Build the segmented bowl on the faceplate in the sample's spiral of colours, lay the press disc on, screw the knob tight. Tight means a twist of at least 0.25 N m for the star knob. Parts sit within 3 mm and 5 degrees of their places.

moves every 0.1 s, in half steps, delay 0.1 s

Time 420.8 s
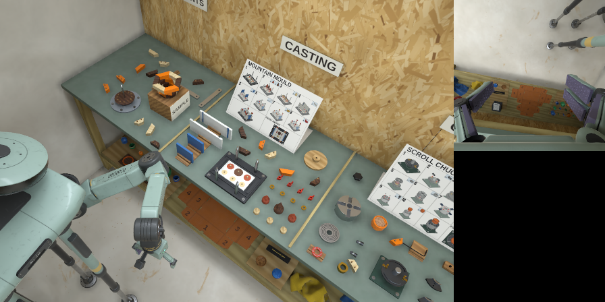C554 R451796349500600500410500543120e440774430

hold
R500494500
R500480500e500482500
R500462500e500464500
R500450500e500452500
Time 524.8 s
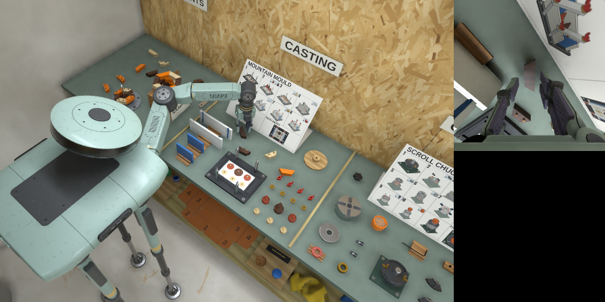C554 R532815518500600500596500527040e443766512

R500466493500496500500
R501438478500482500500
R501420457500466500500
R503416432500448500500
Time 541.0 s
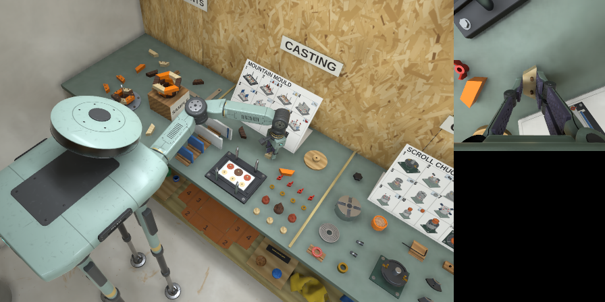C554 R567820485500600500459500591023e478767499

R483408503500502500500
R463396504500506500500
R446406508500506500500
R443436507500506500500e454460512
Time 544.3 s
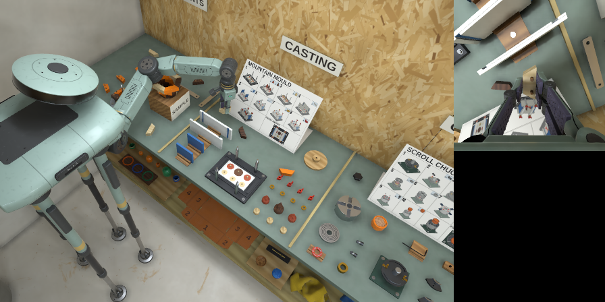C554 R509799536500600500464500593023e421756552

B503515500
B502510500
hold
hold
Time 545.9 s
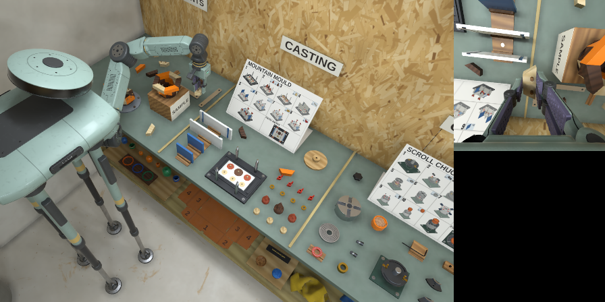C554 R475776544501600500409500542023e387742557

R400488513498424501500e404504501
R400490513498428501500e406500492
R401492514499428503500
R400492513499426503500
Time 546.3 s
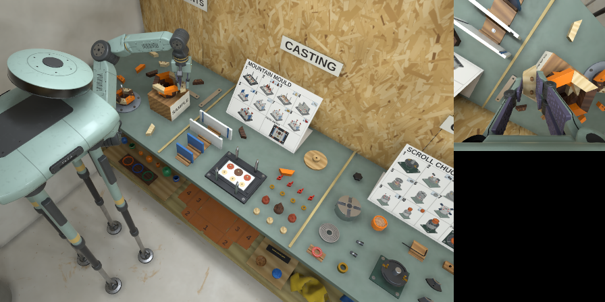C554 R452773547501600500401501484023e366742555

R400494513498424501500
R401496512498426501500e405510472
R402498513498428501500e411516470
R401498514498426501500e413524469
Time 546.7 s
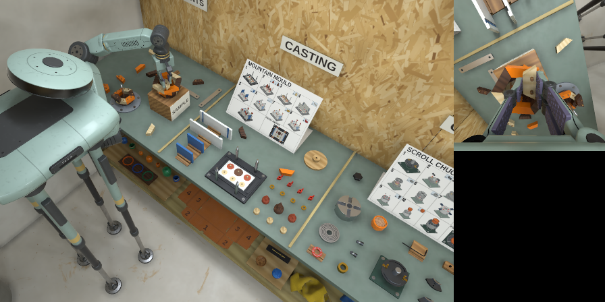C554 R431772550501600500423500436023e346742548

R401496514499426503500e418528471
R402500513501428502500e423534470
R401504514501426502500e422532461
R400510513498426501500
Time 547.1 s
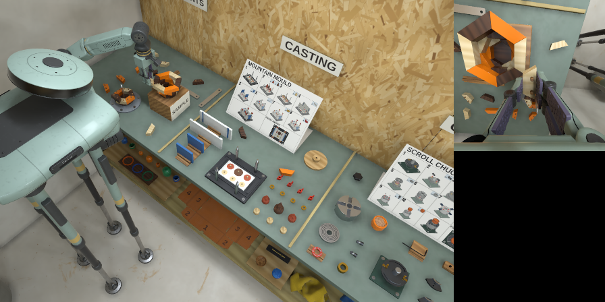C554 R411772552500600500465501406023e329748541

R400514513498426501500
R400526513500426500500e418508414
R404540512501428502500e424504404
R419564510500440500500e437516417
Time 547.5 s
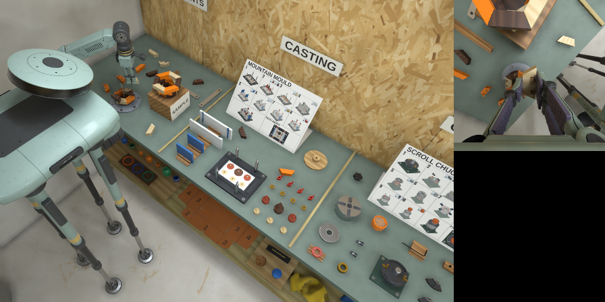C554 R393776555501600500511500401023e312751524

R440580509500456500500e451530441
R465582505500474500500
R485570502
R497554499
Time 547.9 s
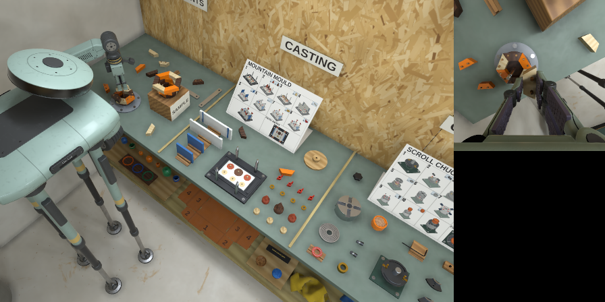C554 R382794556500600500538500407023e305757516

R500542500
R502532499
R501522502500500500500
R500512500
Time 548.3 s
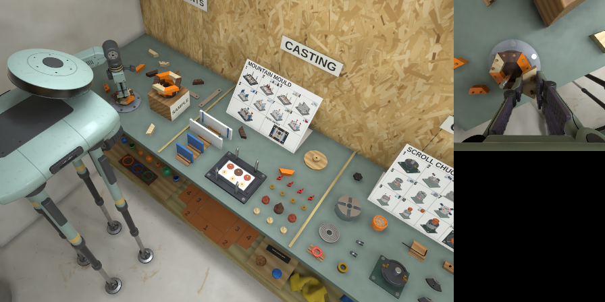C554 R382800556500600500538500407023e304761516

R500504500
hold
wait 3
R498498501
hold
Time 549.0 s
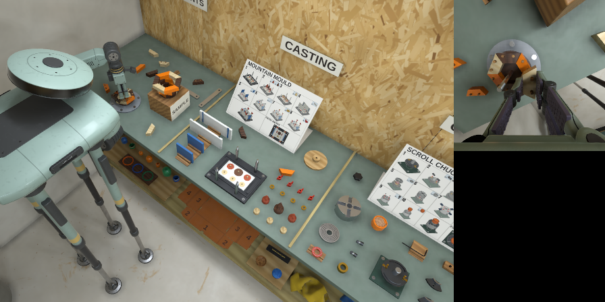C554 R382801556500600500538500407023e304761516

hold
hold
R503510498
R506520499
R503526501
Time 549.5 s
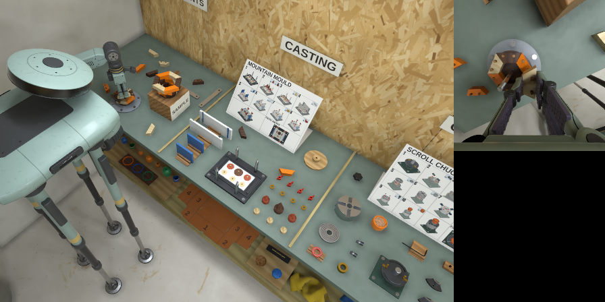C554 R383803556500600500538500407023e303762517

R500526504
R498522504
R499518503
R500516500
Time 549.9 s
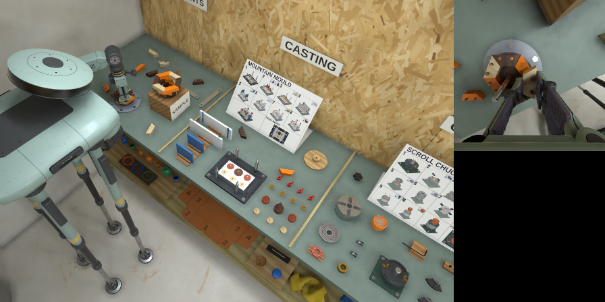C554 R382808557500600500538500407023e303764517

R500514500
hold
hold
R500502500500500500510
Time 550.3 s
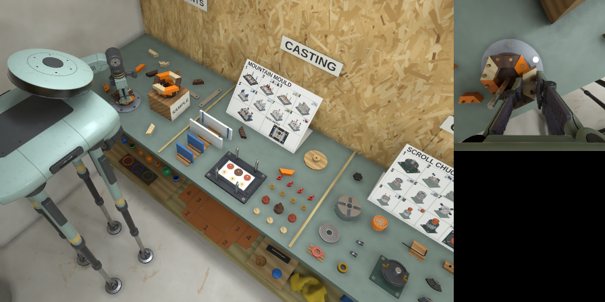C554 R382809557500600500538500407023e303765517

R500502500500500500508
hold
hold
R500498500
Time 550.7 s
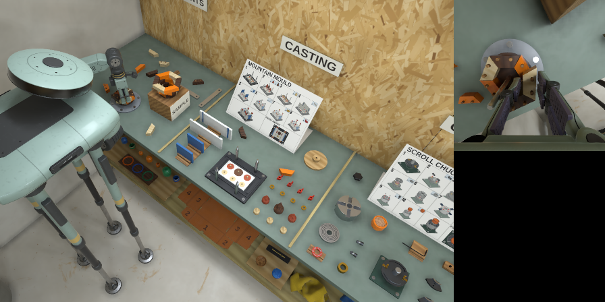C554 R382809557500600500538500407031e303765517

R500482500
R500462500
R500434500
R498414501
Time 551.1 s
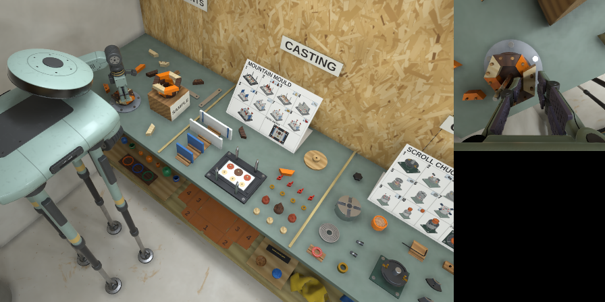C554 R382802557500600500538500407031e304761517

R494412506500508500500
R487418513498518501509e513470502
R474444526498534501500e507474493
R460470539500550500500e500492493
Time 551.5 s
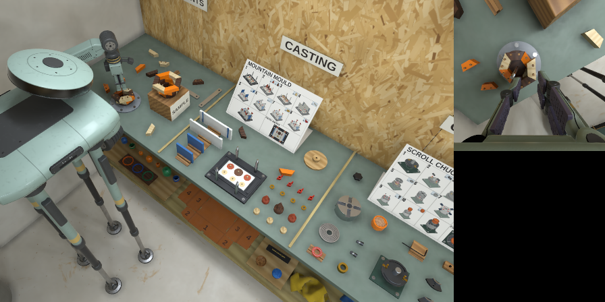C554 R379785560500600500521500402040e306755517

R451492547500562500500e493496485
R447506552500568500500e494494483
R447516554501570502500e496492482
R445522555501572502500e493508493
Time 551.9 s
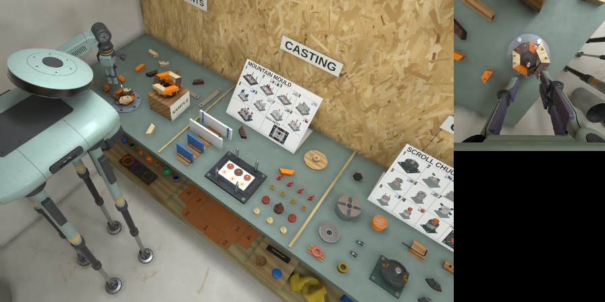C554 R368787571500600500474500403040e305754514

R444526554500572500500e493514497
R444530554500572500500e493516500
R444538554503572501500e493518500
R447546552503570501500e494518501
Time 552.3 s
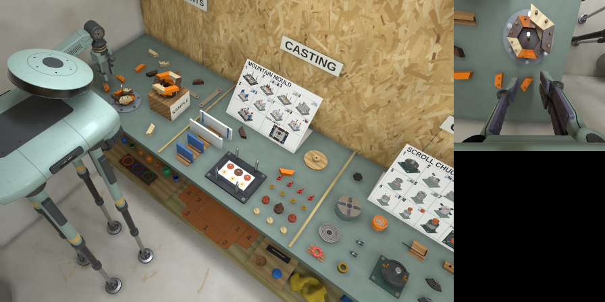C554 R356793582500600500430500428040e303758514

R451560549501564502500e491528505
R456568544501558502500e494518501
R471568530502540499500e492516495
R487558513502518499500e492518495
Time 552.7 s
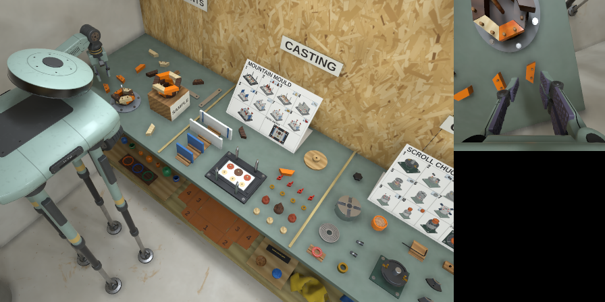C554 R349805589500600499411500455040e302762514

R497548502e492524498
R500542500501502502500
R500532500
R500522500
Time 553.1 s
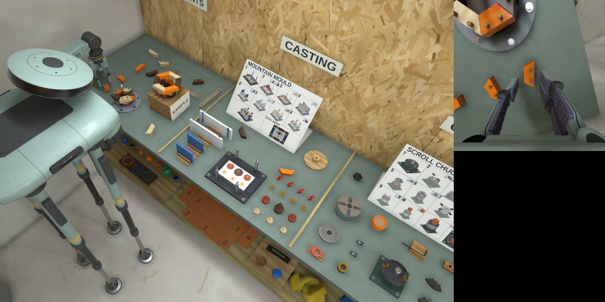C554 R349814590500600500409500458040e301766514

R500510500
R500504500
hold
hold
R503508498
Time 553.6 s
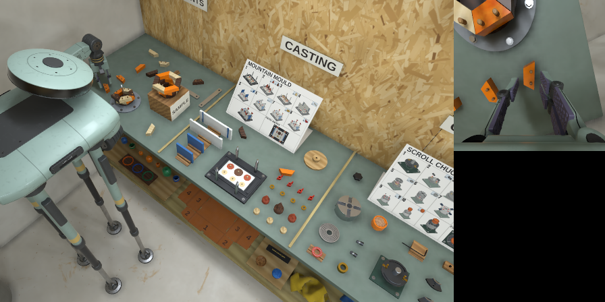C554 R349815590500600500410500457040e301767514

R504518495
R502528496
R501532497500500500495
R500526500
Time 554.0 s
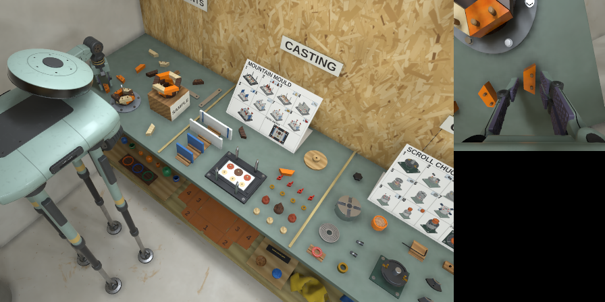C554 R349820589500600500410500457039e300769514

R500516500
R502508499
hold
R500500500
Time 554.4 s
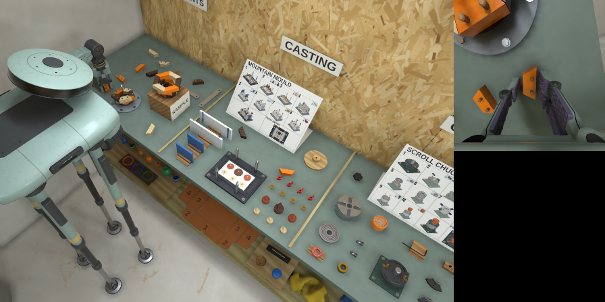C554 R349823589500600500410500457035e300770514

R500500500500500500478
hold
hold
hold
